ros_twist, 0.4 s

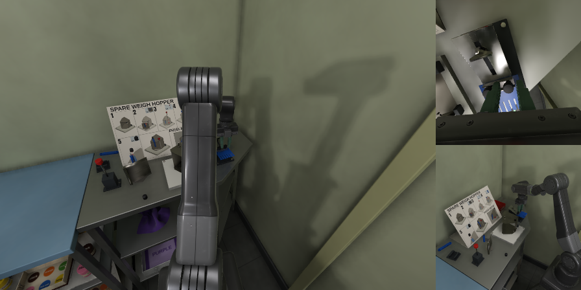R 606 -209 79, 0 0 -100, -2 -100 0, 27. Base. Camera -82 -19 601, 79 -17 -59, -21 -98 0

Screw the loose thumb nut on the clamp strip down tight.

twist: {linear: {x: 0.000, y: 0.001, z: 0.001}, angular: {x: 0.00, y: 0.00, z: 1.07}}
gripper: {position: 0.027}
cmd_vel: {linear: {x: 0.000, y: 0.000}, angular: {z: 0.000}}
